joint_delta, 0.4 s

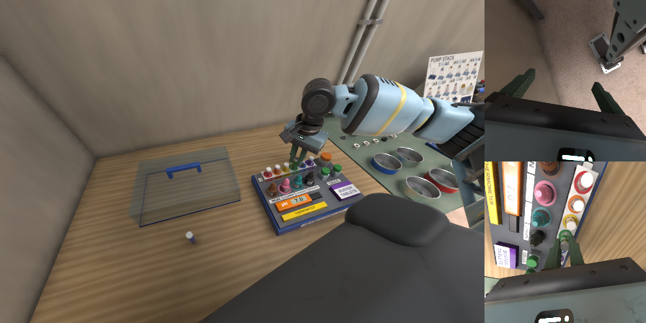R joints 114 73 -81 116 89 -93 113, 443 -371 895, 1 0 -100, 94 35 0, 15. L joints -16 8 -5 66 -55 0 -156, 1 290 350, 33 -2 -94, -63 -75 -21, 110. Torso joints 366. Base. Camera 200 -39 1268, 62 -33 -71, -48 -88 0

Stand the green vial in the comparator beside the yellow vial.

R480499493495488520501497 B500500500
